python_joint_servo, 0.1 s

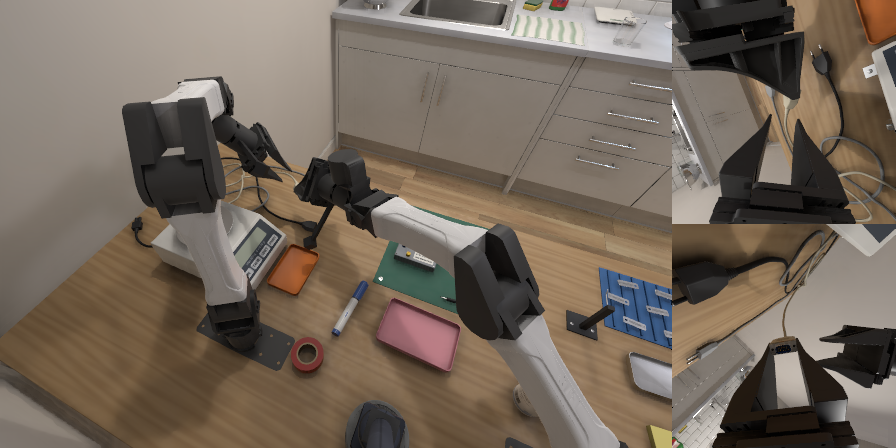R joints 60 58 54 -5 89 35, 391 335 96, 46 83 -31, -62 55 55, 30. L joints -34 9 98 61 53 19, 385 378 144, 47 -42 -78, -58 52 -63, 32. Camera -90 31 641, 59 26 -76, 41 -91 0
right.servo_j([1.052, 1.019, 0.947, -0.083, 1.560, 0.619])
right.gripper.move(0.030)
left.servo_j([-0.586, 0.163, 1.715, 1.060, 0.916, 0.326])
left.gripper.move(0.032)

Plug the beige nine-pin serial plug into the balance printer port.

right.servo_j([1.042, 1.010, 0.986, -0.130, 1.543, 0.742])
right.gripper.move(0.020)
left.servo_j([-0.614, 0.116, 1.794, 0.989, 0.854, 0.288])
